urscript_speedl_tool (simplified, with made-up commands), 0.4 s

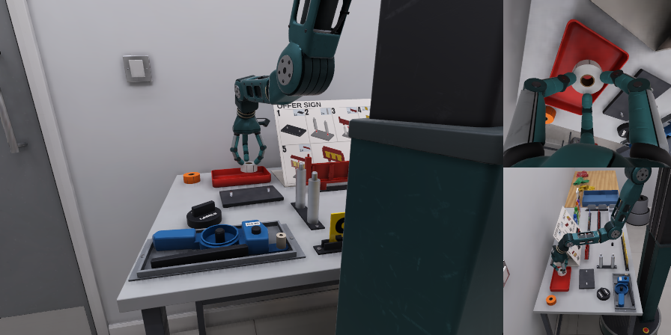R -21 197 800, 0 100 0, 15 0 -99, 41, tips 0 -29 152, 28 16 153, -22 13 152. Base. Camera 273, -1 27 96, 100 3 0

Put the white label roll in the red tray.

speedl(in_tool([0.002, -0.004, 0.010, 0.00, 0.00, 0.00]), a=5)
rq_move(210)
set_thumb([0.000, 0.000, 0.000])
set_index([0.000, 0.000, 0.000])
set_middle([0.000, 0.000, 0.000])
set_base([0.000, 0.000, 0.000])
